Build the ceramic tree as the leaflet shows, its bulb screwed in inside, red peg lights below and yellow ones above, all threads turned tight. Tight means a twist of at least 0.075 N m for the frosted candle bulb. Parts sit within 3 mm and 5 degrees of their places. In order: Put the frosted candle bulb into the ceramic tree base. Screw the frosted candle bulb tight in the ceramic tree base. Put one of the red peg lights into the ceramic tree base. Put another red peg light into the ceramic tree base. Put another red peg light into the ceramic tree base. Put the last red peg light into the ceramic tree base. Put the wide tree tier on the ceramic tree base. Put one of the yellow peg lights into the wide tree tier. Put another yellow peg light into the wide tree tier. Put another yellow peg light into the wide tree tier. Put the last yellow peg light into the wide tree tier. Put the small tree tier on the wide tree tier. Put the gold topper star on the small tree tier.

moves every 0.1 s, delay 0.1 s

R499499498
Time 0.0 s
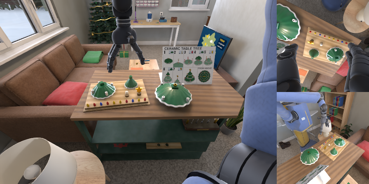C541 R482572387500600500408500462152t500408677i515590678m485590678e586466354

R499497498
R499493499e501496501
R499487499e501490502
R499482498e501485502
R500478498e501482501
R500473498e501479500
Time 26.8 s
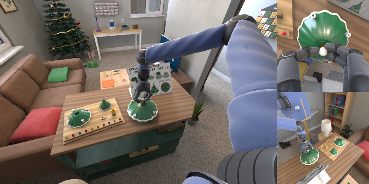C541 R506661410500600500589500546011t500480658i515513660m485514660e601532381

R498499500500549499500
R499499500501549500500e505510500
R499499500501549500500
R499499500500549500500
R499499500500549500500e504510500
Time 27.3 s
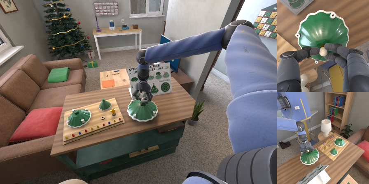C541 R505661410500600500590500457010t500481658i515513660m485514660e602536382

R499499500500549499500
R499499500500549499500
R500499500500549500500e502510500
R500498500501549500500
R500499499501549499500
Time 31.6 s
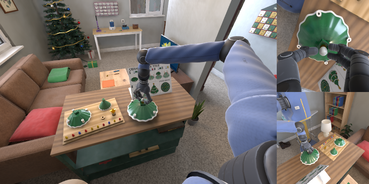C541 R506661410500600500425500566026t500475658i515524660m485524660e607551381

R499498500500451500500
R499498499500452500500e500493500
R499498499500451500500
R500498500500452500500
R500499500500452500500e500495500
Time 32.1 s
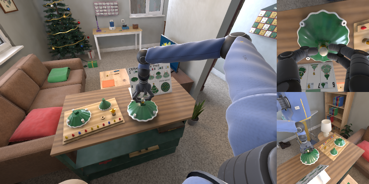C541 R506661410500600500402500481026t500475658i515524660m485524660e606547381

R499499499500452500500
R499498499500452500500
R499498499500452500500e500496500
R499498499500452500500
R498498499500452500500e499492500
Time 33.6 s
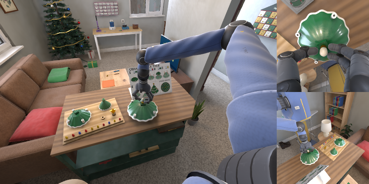C541 R505661410500600500597500477026t500475658i515524660m485524660e602536381

R499498498500452500500e497493500
R500498498500452500500
R500498498500452500500
R500499498500465501500e499495499
Rt500502500i500498500m500499500
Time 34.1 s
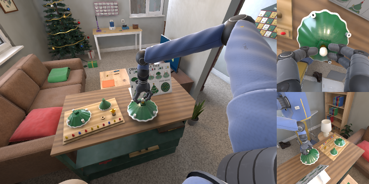C541 R505661410500600500578500562026t500475658i515524660m485524660e600531381

R500498499500497500500t500505500i500495500m500495500
hold
Ri500495500m500495500
R499499498t500498500i500495500m500495500
Ri500495500m500495500
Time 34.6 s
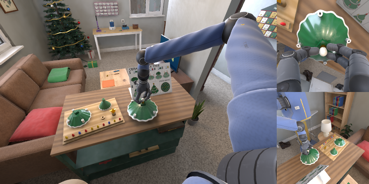C541 R506661410500600500569500572018t500479658i515519660m485519660e600530381

Ri500495500m500495500
Ri500495500m500495500
Rt500501500i500499500m500499500
Rt500503499i500499499m500499499
Rt500506498i500498498m500498498
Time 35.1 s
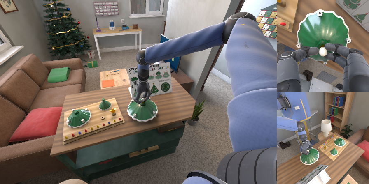C541 R506661410500600500570500572014t500478658i515514660m485515660e600530381

Rt500507497i500496497m500496497
R499498498500501500500
R499498499500515500500t500506498i500494498m500494498
R499498499500534500500
R499498499500545500500
R499498500500549499500e503509501
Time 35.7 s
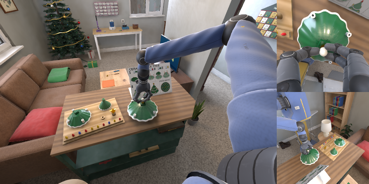C541 R505661410500600499589501545010t500481658i515513660m485514660e601532381

R499498500501549499500
R499498500501549499500
R499498500500549500500e504510500
R499499500500548500500
R499499500500549500500
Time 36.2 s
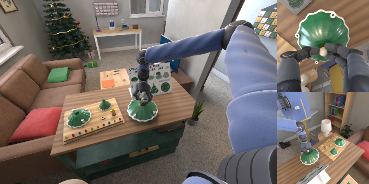C541 R505661410500600500590500457010t500481658i515513660m485514660e602537382

R500498500500549499500e504509500
R500499500500549499500
R499499499501549499500
R500498499501549500500e504508499
R500499499500549500500
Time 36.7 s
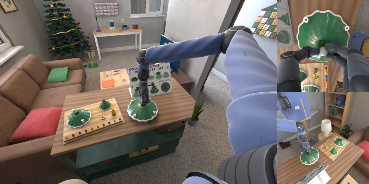C541 R506661411500600500530500404010t500481658i515514660m485514660e604541382

R500499499500549500500
R500499499500549499500e503507500
R500499499500549499500
R500499499500548500500
R500499499500548500500e504508499
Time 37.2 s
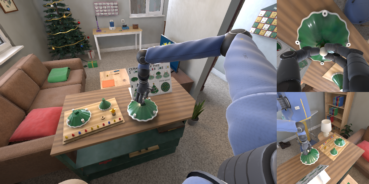C541 R506661411500600500435500424010t500481658i515513660m485514660e605544381

R500499499500549499500
R500499499500550499500
R499499499500549500500e501507500
R500499499501549500500
R500499499501542500500e499497500
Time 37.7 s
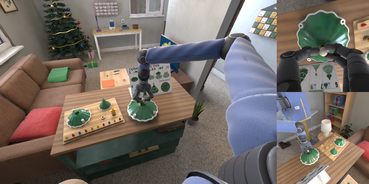C541 R506662410500600500400500506010t500481658i515513660m485514660e606549381

R499499498500533500500e497484500
R499498499500527500500e495478500
R500498499500526500500e494479500
R500498499500526500500e496484500
R500498499500526500500
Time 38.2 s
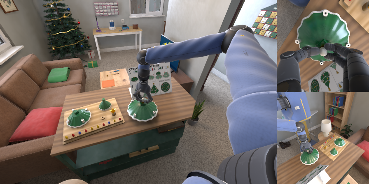C541 R506662410500600500420500560010t500481658i515513660m485514660e604541381

R500498499500526500500
R500499499500526500500
R500498499500519500500e500502500
hold
Rt500507497m500492497
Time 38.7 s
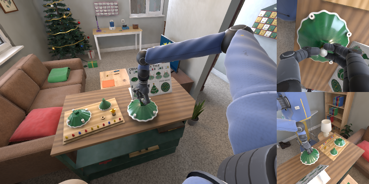C541 R506662410500600500451500587009t500481658i515510659m485515660e604540381

hold
Rt500506497i500498499
Rt500503499i500499500m500496499
Rt500499500i500501500m500500499
Rt500498500i500502500m500502500
R501499500t500497499i500503499m500503499
Rt500496500i500505500m500504500
Rt500491502i500514500m500509500
Rt500494500i500515500m500507500
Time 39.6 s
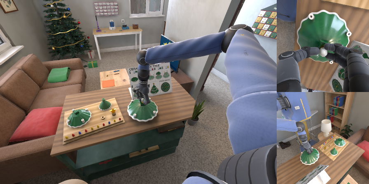C541 R506661410500600500451500587015t500478658i515513659m485518660e604540381

Rt500498500i500513500
Ri500504500
Ri500499501
hold
hold
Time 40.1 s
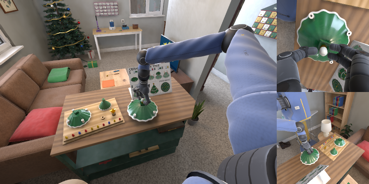C541 R506662410500600500451500587030t500473658i515527660m485525660e604540381

R499491499i500499500
R499484499t500504500i500496500m500496500
R499478498t500505500i500495500m500495500e499484498
R498476497i500495500m500495500e498475497
R492480494t500500499i500499499m500499499e491481500
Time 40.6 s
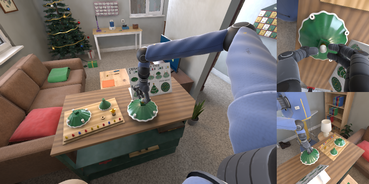C541 R506657410500600500451500587023t500476658i515523660m485522660e604537380

R484489490t500502499i500498499m500498499e486493504
R474500485499499499500t500499500m500499500e478500509
R465508481500498500500t500501499i500497499m500497499e469505512
R459515477500497500500t500501501i500500501m500500501e465510514
R457519475t500502500i500499500m500499500e461513514
